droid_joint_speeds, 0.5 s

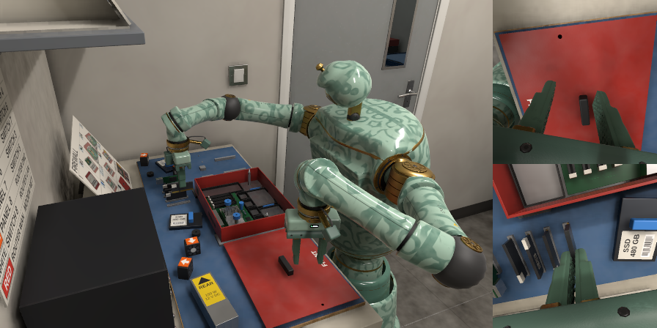R joints 113 28 -90 72 138 -120 86, 611 -179 99, 0 0 -100, -1 100 0, 4. L joints 108 66 -73 121 -128 138 76, 423 303 128, 0 0 -100, 94 -33 0, 44. Torso joints 223. Base. Camera 788 854 703, -32 -83 -46, -93 36 1

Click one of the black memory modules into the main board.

[0.21, 0.10, -0.10, 0.82, 0.15, 0.18, 0.60, 1.00, 0.00, 0.00, 0.00, 0.00, 0.00, 0.00, 0.00, 0.60, 0.000, 0.000, 0.000, 0.000]
